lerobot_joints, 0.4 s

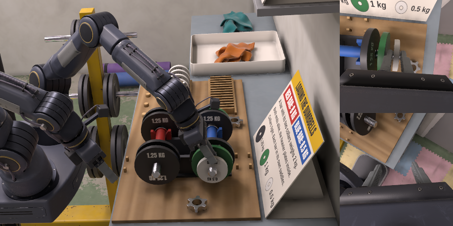R joints 5 -17 -17 121 -1 54 -60, 328 -320 1071, 36 25 -90, 57 -82 -1, 69. L joints -44 62 -9 63 -31 50 55, 589 -134 976, 44 0 -90, 1 -100 0, 19. Torso joints 518. Base. Camera 607 -1432 1853, -8 87 -49, 100 6 -7
{"right_j1.pos": 5.3, "right_j2.pos": -16.9, "right_j3.pos": -16.7, "right_j4.pos": 120.7, "right_j5.pos": -0.9, "right_j6.pos": 54.4, "right_j7.pos": -60.4, "right_grip.pos": 62, "left_j1.pos": -43.7, "left_j2.pos": 62.0, "left_j3.pos": -9.0, "left_j4.pos": 63.3, "left_j5.pos": -30.9, "left_j6.pos": 50.3, "left_j7.pos": 54.7, "left_grip.pos": 17, "t1.pos": 518.4, "forward.pos": 0.0, "left.pos": 0.0, "turn_left.pos": 0.0}

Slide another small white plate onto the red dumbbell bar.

{"right_j1.pos": 5.3, "right_j2.pos": -16.9, "right_j3.pos": -16.6, "right_j4.pos": 120.7, "right_j5.pos": -0.9, "right_j6.pos": 54.4, "right_j7.pos": -60.3, "right_grip.pos": 62, "left_j1.pos": -43.4, "left_j2.pos": 53.1, "left_j3.pos": -8.5, "left_j4.pos": 66.5, "left_j5.pos": -30.1, "left_j6.pos": 55.0, "left_j7.pos": 50.8, "left_grip.pos": 26, "t1.pos": 518.4, "forward.pos": -0.1, "left.pos": 0.0, "turn_left.pos": 0.0}
